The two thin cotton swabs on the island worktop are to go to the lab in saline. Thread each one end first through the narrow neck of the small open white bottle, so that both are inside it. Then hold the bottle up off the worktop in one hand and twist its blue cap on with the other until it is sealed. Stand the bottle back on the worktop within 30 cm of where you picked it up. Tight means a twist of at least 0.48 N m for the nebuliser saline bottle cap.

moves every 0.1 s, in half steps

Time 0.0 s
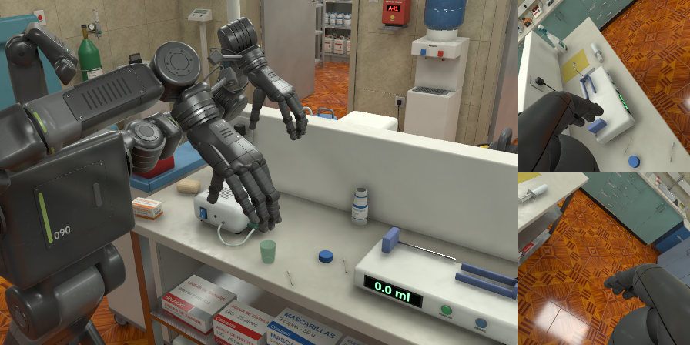C525 R493586415500600500579500439096t515488623i521606624m504606625r487607622l472604602e409554384 L508591515500600500420500560096t515512623i521394624m504394625r487393622l472396602e478594587

R499498498 L499496498
Lm500502500
Li498500500m500519499r500511501l500502501
Li496500500m500544485r500542494l502524507
Li495500500m501555462r502563467l506554496
Lm502540457r503550448l507561468
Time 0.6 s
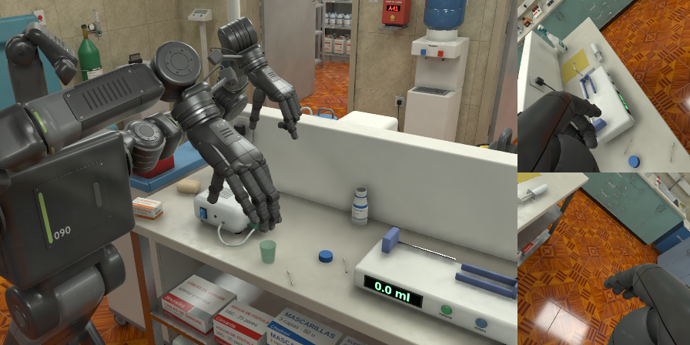C525 R493586415500600500579500439096t515488623i521606624m504606625r487607622l472604602e409554384 L508591515500600500420500560076t515512623i517395624m505448599r488450602l476438605e478594587

Li498500500m502517469l505538455
Lm501504488l501511465
Lm500501494l500500486
Li500501500m500500495r500499495l500499494
L500504494500506500500t500494501i500506501
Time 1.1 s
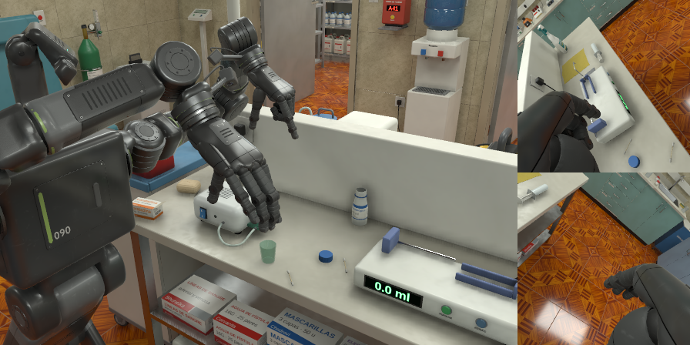C525 R493586415500600500579500439096t515488623i521606624m504606625r487607622l472604602e409554384 L508591515500600500420500561071t515512623i515396624m506456575r490460568l478462561e478594587

L500516492500516500500t500489501i500511501
L501530490500526500500t500488501i500514498r500500499
L503542488501532502500t500489499i500514492
L504546486501538502500t500490493i500514484
L506548485499538502500t500488485i500511485
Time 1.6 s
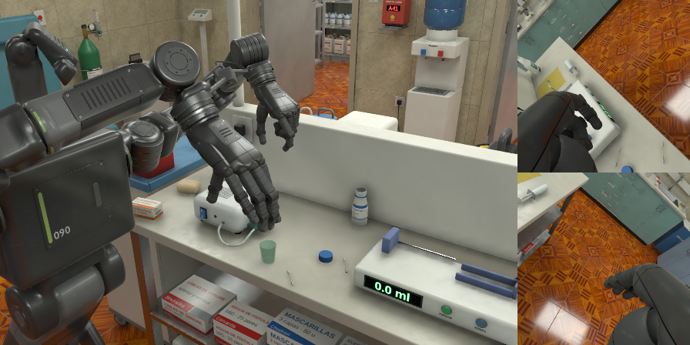C525 R493586415500600500579500439096t515488623i521606624m504606625r487607622l472604602e409554384 L509601512498600501439498579040t515493621i516420613m506456574r490460566l478461560e469591592

L506548485499538502500t500489484i501510491
L506548485499540502500t501490489i502510498
L504548486499540502500t501488495i501511500
L504548486499540502500t501490498i500505500
L504548486501540502500t501490500i500505500
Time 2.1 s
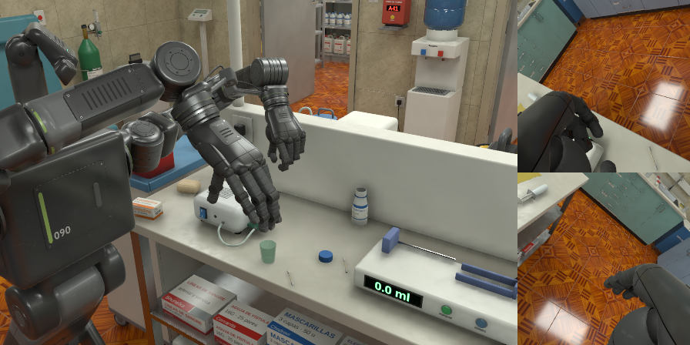C525 R493586415500600500579500439096t515488623i521606624m504606625r487607622l472604602e409554384 L511612510497600501467498594017t517477606i517433608m506456574r490460566l478461560e468591593

L504550485502540501500
L506548485500538500500t500501500i501503499
L504548485499538502500t500497497i502510496m500500498r500500498l501499498
L504548486501540502500t500500499i500501500m500500501r500501500l500499500
L504550486501540502500i500501500m500500501r500501500
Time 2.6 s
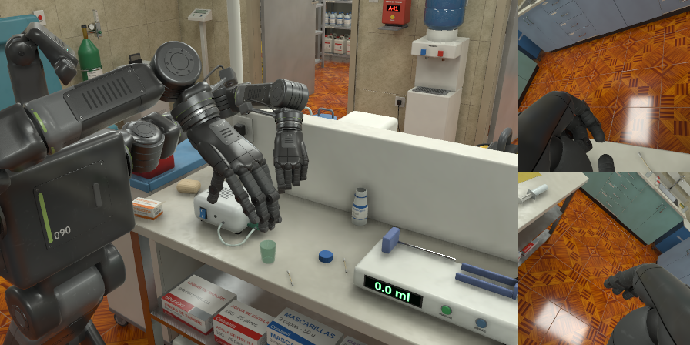C525 R493586415500600500579500439096t515488623i521606624m504606625r487607622l472604602e409554384 L512627506496600504505497600008t517471605i518439607m506457574r490460566l479461559e474595589

L506550487501540502500t500499501i499496502r500500501l500500501
L504550486499540502500
L504548486500540500500
L504548486502538501500
L504548486501538502500
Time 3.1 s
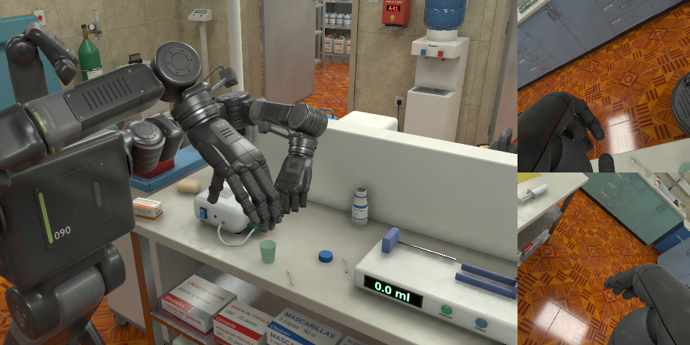C525 R493586415500600500579500439096t515488623i521606624m504606625r487607622l472604602e409554384 L514639503496600505536497593008t517469606i518437608m506456574r490460566l479461560e483600583

L504548486501540502500
L504548486499540502500
L504548486499540502500
L504548486502538501500
L504548486502540501500
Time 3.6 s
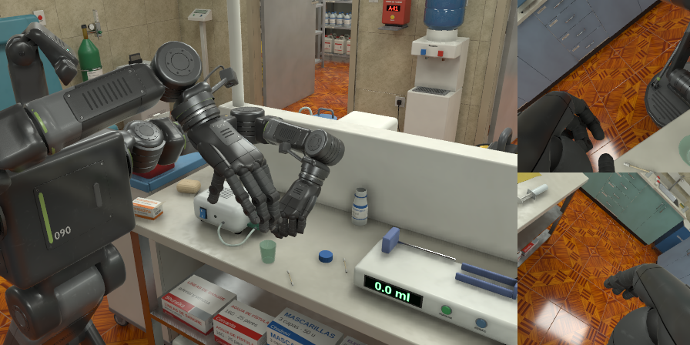C525 R493586415500600500579500439096t515488623i521606624m504606625r487607622l472604602e409554384 L515653500496600508568497573008t517469606i518437608m506456574r490460566l479461560e492608574

L504548486501540502500
L504548486499538502500
L502548486500538500500e524524459
L501548488502538501500
L503546488501540502500
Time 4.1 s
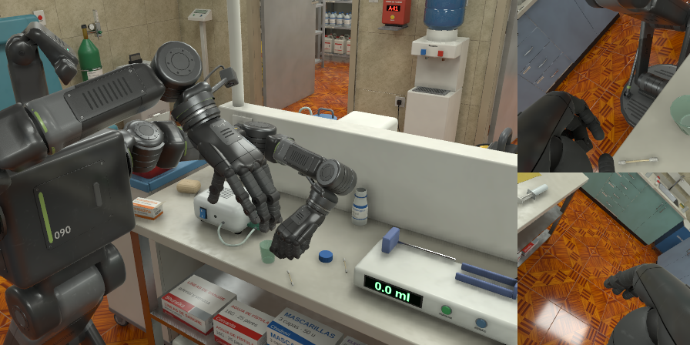C525 R493586415500600500579500439096t515488623i521606624m504606625r487607622l472604602e409554384 L517665497497600509588498548008t517469606i518437608m506456574r490460566l479461560e498616563

L503548488501540502500
L503546488500538500500
L501540488500534500500
R496498501 L500530492500526500500
L500522494502518501500
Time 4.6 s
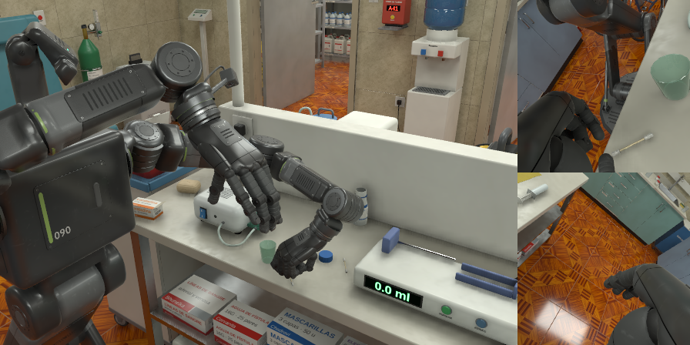C525 R493586415500600500579500439096t515488623i521606624m504606625r487607622l472604602e409554384 L518676494498599510598500519008t517469606i518437608m506456574r490460566l479461560e502623553

L499512498500512500500
hold
hold
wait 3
L497496497
L494494498
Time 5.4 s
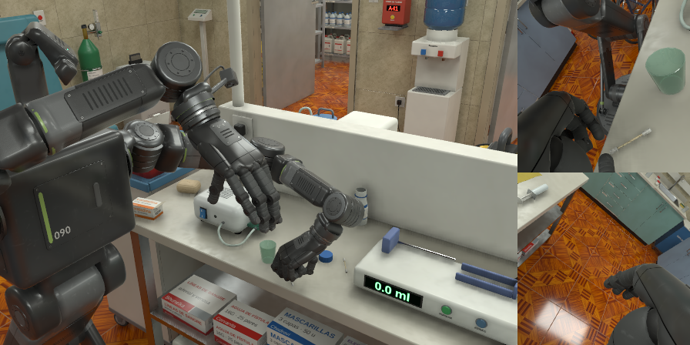C525 R493586415500600500579500439096t515488623i521606624m504606625r487607622l472604602e409554384 L518678494499599510599500514008t517469606i518437608m506456574r490460566l479461560e502624551

hold
hold
L498498499
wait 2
L496502499
L494508498
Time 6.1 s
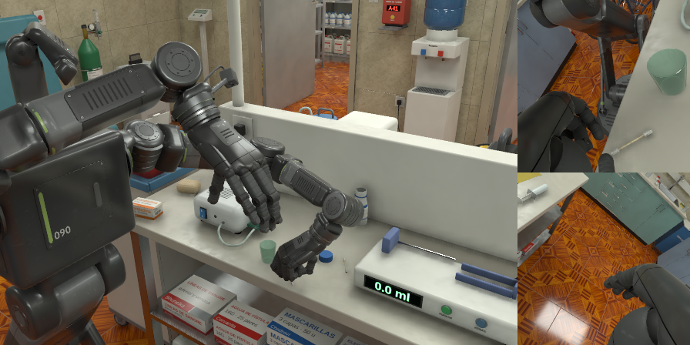C525 R493586415500600500579500439096t515488623i521606624m504606625r487607622l472604602e410554384 L518678494499599510599500514008t517469606i518437608m506456574r490460566l479461560e502624552

L494510498
L495510496
L495508496
L494508498
L496510499
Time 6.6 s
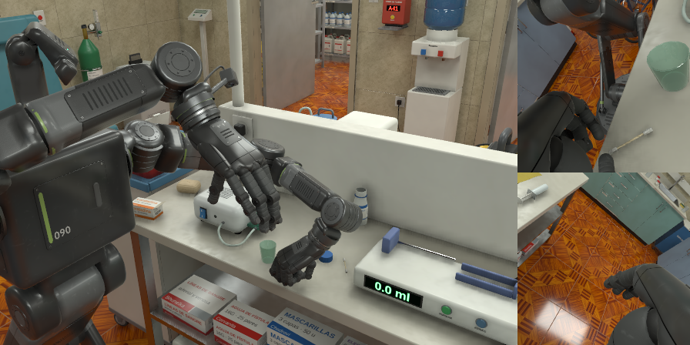C525 R493586415500600500579500439096t515488623i521606624m504606625r487607622l472604602e409554384 L517681493499599510599500514008t517469606i518437608m506456574r490460566l479461560e502625551

L496510499
L496510501
L498510501
L498510499
L498508499
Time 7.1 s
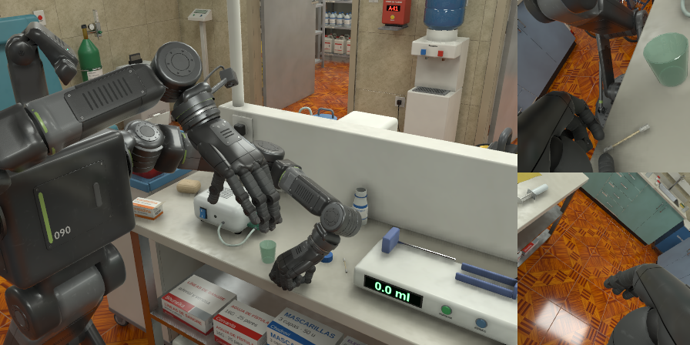C525 R493586415500600500579500439096t515488623i521606624m504606625r487607622l472604602e409554384 L517684493499599510599500514008t517469606i518437608m506456574r490460566l479461560e502626551

L498508499
L498510499
L498496499
hold
hold
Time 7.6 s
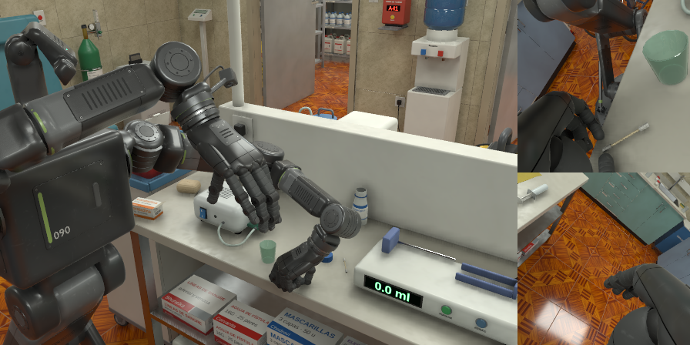C525 R493586415500600500579500439096t515488623i521606624m504606625r487607622l472604602e410554384 L517685493499599510599500514008t517469606i518437608m506456574r490460566l479461560e502627551

hold
L496498499
hold
Lt500497500i500503500
Lt500495500i500505500
hold
Li500505500
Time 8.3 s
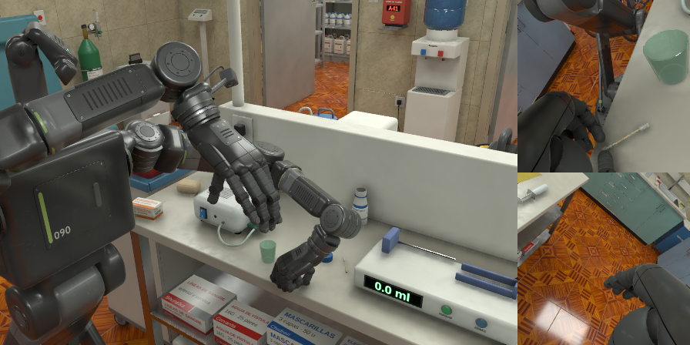C525 R493586415500600500579500439096t515488623i521606624m504606625r487607622l472604602e410554384 L517685493499599510599500514002t517465606i518441608m506457574r490460566l479461560e502627551

Li500505500
Lt500499500i500505500
Lt500498500i500505500
Lt500497500i500504500
Lt500497500i500503500
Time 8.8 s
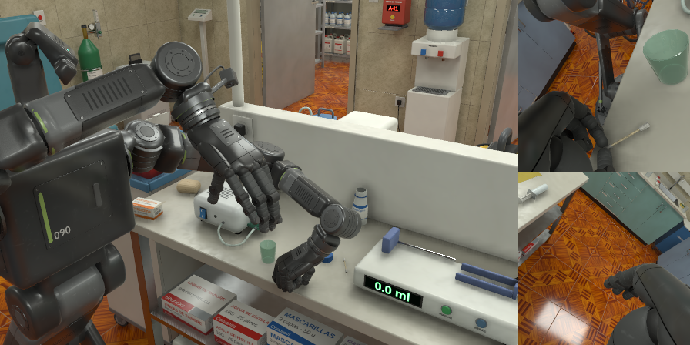C525 R493586415500600500579500439096t515488623i521606624m504606625r487607622l472604602e410554384 L517685493499599510599500514000t517463606i519447608m506457574r490460566l479461560e502627551

Lt500500499i500501499
L498500501t501498498i501503498m500500498r500500498l500500498
Lm500500497r500500497
Lt501496498i501504498m500500497r500500497l501500497
L498500499m500500497r500500497
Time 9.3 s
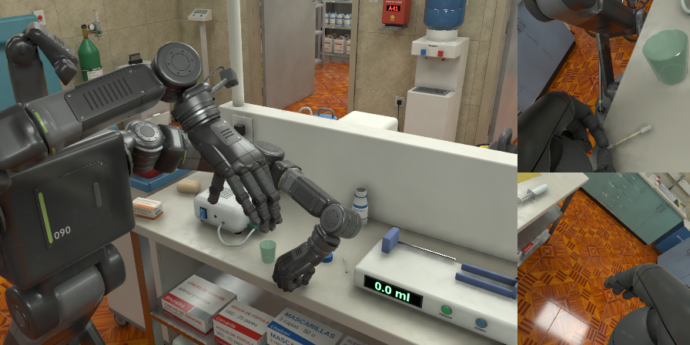C525 R493586415500600500579500439096t515488623i521606624m504606625r487607622l472604602e410554384 L517685493499599510599500514000t518463606i520448608m506456571r490460564l479461558e502627551

Lm500500497r500500497l501500498
Lm500500497r500500497l500500498
hold
Lt500497499m500500497r500499498l500499498
hold
hold
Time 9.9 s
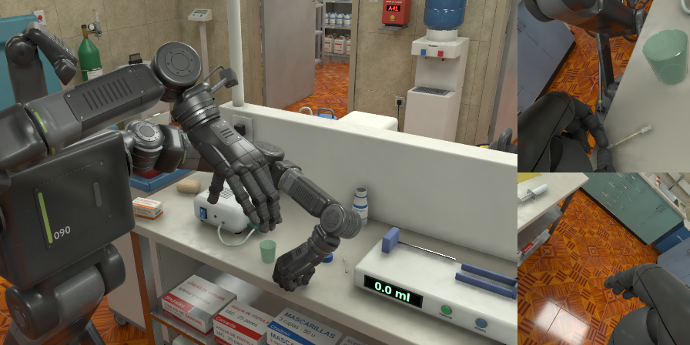C525 R493586415500600500579500439096t515488623i521606624m504606625r487607622l472604602e410554384 L517685493499599510599500514000t518463606i520448608m506456566r491459559l479460554e502627551

L499486502501498498500m500499499r499499499
L502474507499496498500
L510466517494490490500
L519468530492482485500t501496498i501505497m500500499r500499499l500499498
L526470542489476480500
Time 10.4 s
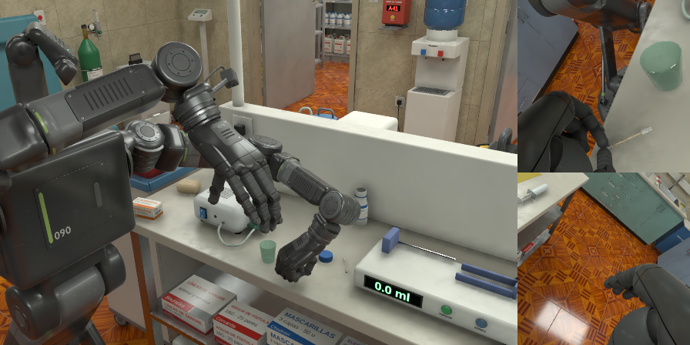C525 R493586415500600500579500439096t515488623i521606624m504606625r487607622l472604602e410554384 L520680497504600507598495521000t518463606i520448608m506455565r490459558l479459553e500623557

L529470547487472478500m500500498r500499498
L532470550486470475500
L532468548486472475500
L534468549486472475500
L534464549486472475500
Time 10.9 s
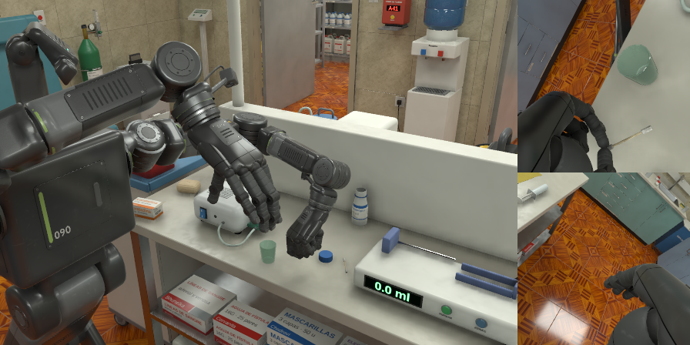C525 R493586415500600500579500439096t515488623i521606624m504606625r487607622l472604602e409554384 L528673508522598499588481543000t518463606i520448608m506455563r490458557l478458552e491612574

L535464553486472475500
L537462554486472475500
L537462554486470475500
L537462554485472477500
L537462554486472475500
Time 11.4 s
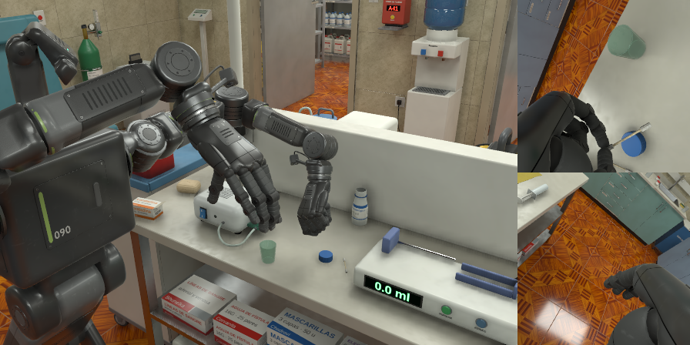C525 R493586415500600500579500439096t515488623i521606624m504606625r487607622l472604602e409554384 L540663523544589496566470569000t518463606i520448608m506456563r490458557l478458552e479597586

L538462552486472475500
L538464552488472476500
L540462552488472476500e459470520
L538462552486470475500e460476518
L538462552486470475500e462482517
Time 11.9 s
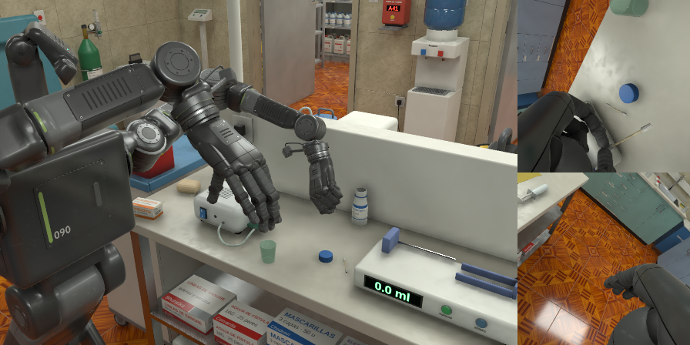C525 R493586415500600500579500439096t515488623i521606624m504606625r487607622l472604602e409554384 L551654537563578500539468586000t518463606i520448608m506456563r490458557l478458552e468587592

L540464552486472475500
L540464550486472475500
L540464550486472475500
L539464548488472476500
L537468545488470476500
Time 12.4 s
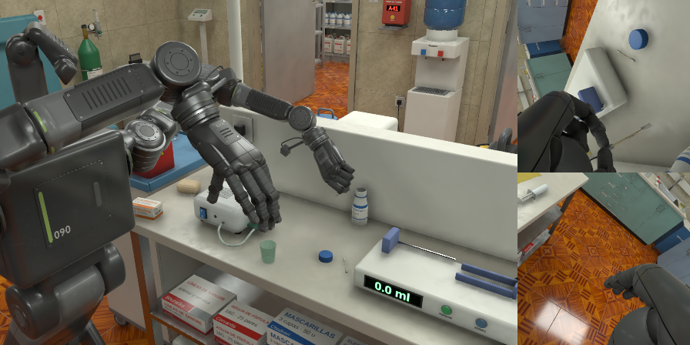C525 R493586415500600500579500439096t515488623i521606624m504606625r487607622l472604602e409554384 L562644551577563509510474596000t518463606i520448608m506456563r490458557l478458552e460584595

L533474540486470475500
L528480535486472475500
L525486530488472476500
L524494525488470476500
L521498522488472476500
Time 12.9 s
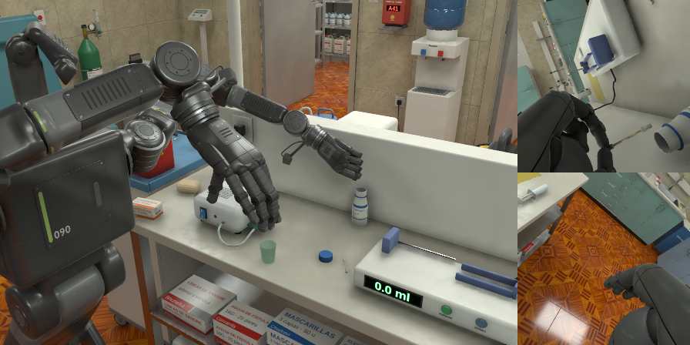C525 R493586415500600500579500439096t515488623i521606624m504606625r487607622l472604602e409554384 L570640561584548524480487597000t518463606i520448608m506456563r490458557l478458552e458583596

L516500517487474478500
L513500512489478480500
L510500509492482483500
L507498506495488488500
hold
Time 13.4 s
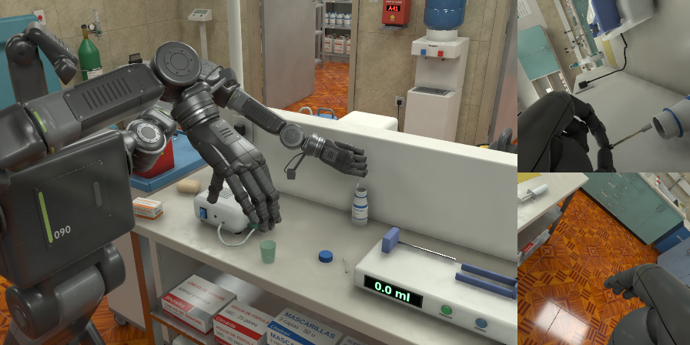C525 R493586415500600500579500439096t515488623i521606624m504606625r487607622l472604602e409554384 L573640565586537535462500593000t518463606i520448608m506456563r490458557l478458552e460582595

L501498498501498498500
hold
hold
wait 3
L499496496
hold
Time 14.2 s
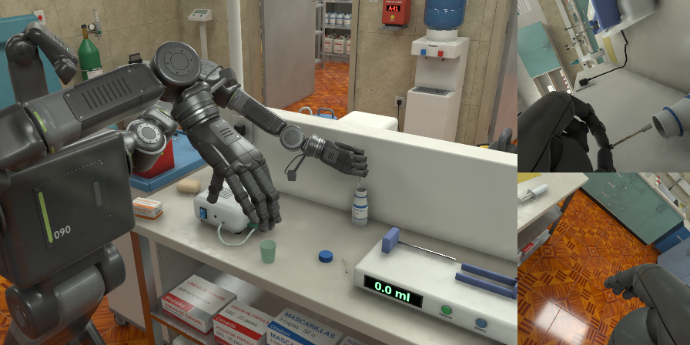C525 R493586415500600500579500439096t515488623i521606624m504606625r487607622l472604602e409554384 L574640565586537536461500592000t518463606i520448608m506456563r490458557l478458552e461581594

hold
hold
L499500498502500492500e498520506
L497504497507500481500
L497516497511500474500
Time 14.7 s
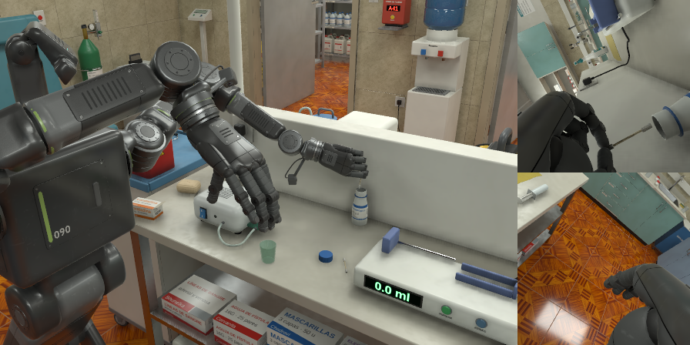C525 R493586415500600500579500439096t515488623i521606624m504606625r487607622l472604602e409554384 L574641565588528537461500592000t518463606i520448608m506456563r490458557l478458552e460584595

L496526499512500470500
L495536495508500477500
L497540497506500487500
L499538498
L499532498
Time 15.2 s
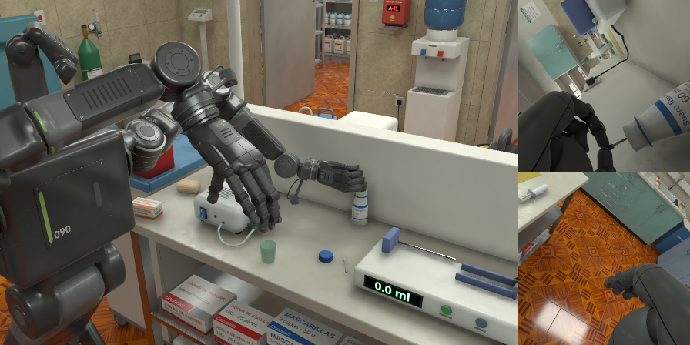C525 R493586415500600500579500439096t515488623i521606624m504606625r487607622l472604602e409554384 L573650565591514538462500592000t518463606i520448608m506456563r490458557l478458552e465590594

L498524499
L498516499t501497499i500503498r500499499l500500499
Lt500499500i500501500r500500499l500500499
L499500498t500501500i500499500r500501500l500500501
Lt500502500r500500501l500500501
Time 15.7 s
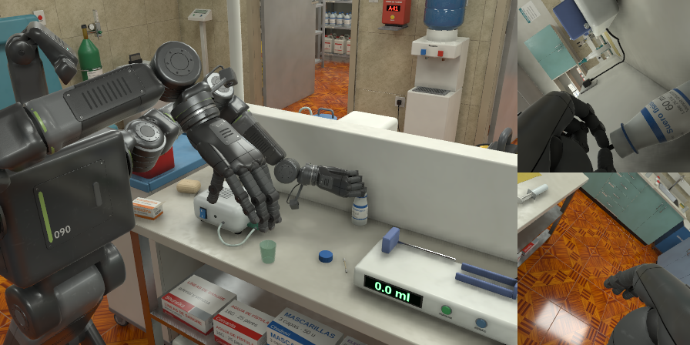C525 R493586415500600500579500439096t515488623i521606624m504606625r487607622l472604602e409554384 L573653565591514538461500592000t518464606i520448608m506456563r490458556l478459551e468591593

Lt500503500i500498500
Lt500506501i499491500m500501504r500500503l501501502
Li499490500m500500506r500501504l501501503
Lt499502500i498493500m500500506l501503504
Lm500500506l501502503
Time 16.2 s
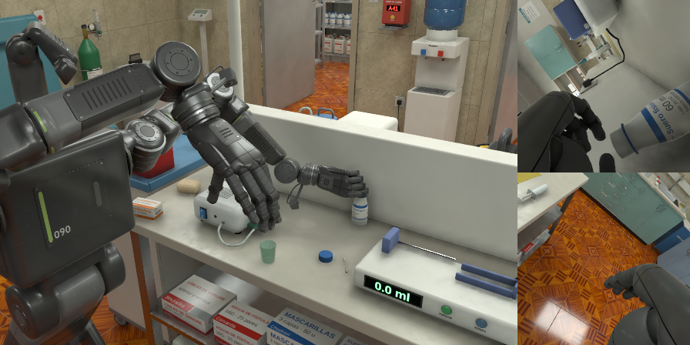C525 R493586415500600500579500439096t515488623i521606624m504606625r487607622l472604602e409554384 L573653565591514538461500592007t517469607i519438608m506456569r490459561l479461555e468591593

Lt500499500m500501505r500500502l501502503
Ll500500502
Lm500500502r500500502
Lr500500502l500500501
Ll500500501
Lr500500502l500500501
Ll500499501
Lr500501501
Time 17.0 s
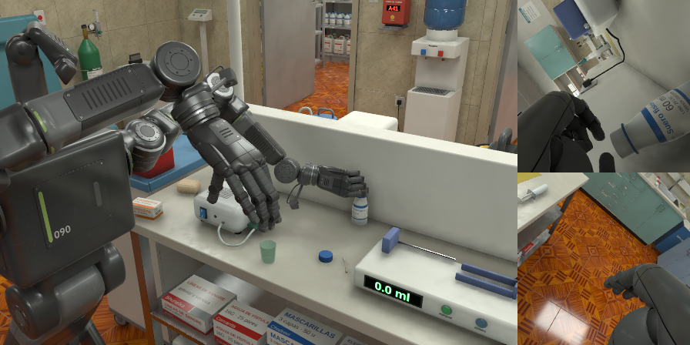C525 R493586415500600500579500439096t515488623i521606624m504606625r487607622l472604602e409554384 L573653565591514538461500592006t518468607i518438608m506457574r490459565l478462559e468591593

Lr500501501e492514506
Le487522509
Le487526509
Le488518507
Le485520508
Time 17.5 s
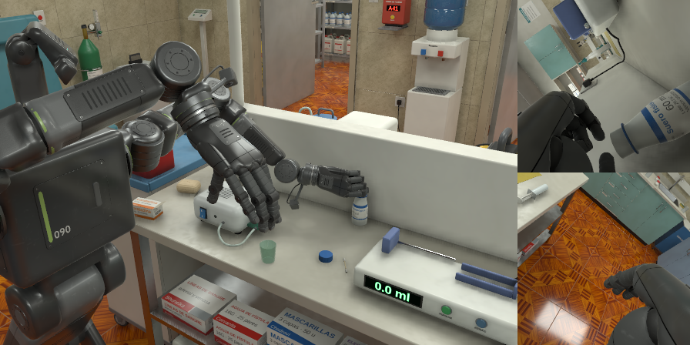C525 R493586415500600500579500439096t515488623i521606624m504606625r487607622l472604602e409554384 L573653565591514538461500592006t518468607i518438608m506457574r490460566l478461559e465595595

Le488524507
Le488524507
Le490524506
L499496498t500501500i500499500e483522508
L496490491503504505500
